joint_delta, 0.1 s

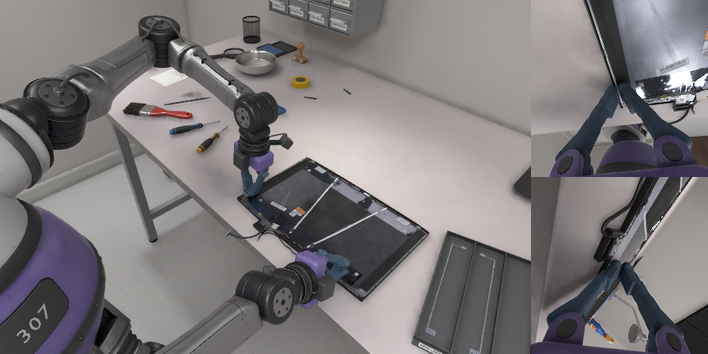R joints 72 -19 -97 47 -127 16 -76, 563 311 20, 44 78 -45, 0 50 87, 0. L joints 59 94 -71 120 89 -83 89, 320 462 19, -8 -2 -100, 88 -47 -7, 1. Torso joints 197. Camera 584 -139 613, -27 71 -65, 94 34 -1

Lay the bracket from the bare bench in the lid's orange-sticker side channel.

R495497495490505496495500 L499500499497502504500499
